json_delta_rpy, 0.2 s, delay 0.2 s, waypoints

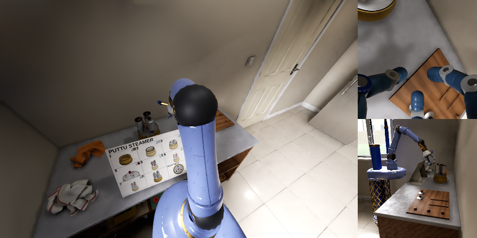R 590 -113 264, 49 -11 -87, 32 -90 29, 30, tips 0 -23 146, 20 11 146, -20 12 146. Base. Camera 15 115 785, 66 -31 -68, -42 -91 0

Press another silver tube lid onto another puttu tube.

{"arm": {"position": {"x": -4.0, "y": -15.8, "z": 2.8}, "thumb": {"thumb_x": 0.0, "thumb_y": -0.1, "thumb_z": 0.0}, "index": {"index_x": -0.1, "index_y": -0.1, "index_z": 0.0}, "middle": {"middle_x": 0.3, "middle_y": -0.4, "middle_z": 0.0}}, "base": {"forward": 0.0, "left": -0.2, "turn_left": 0.0}}
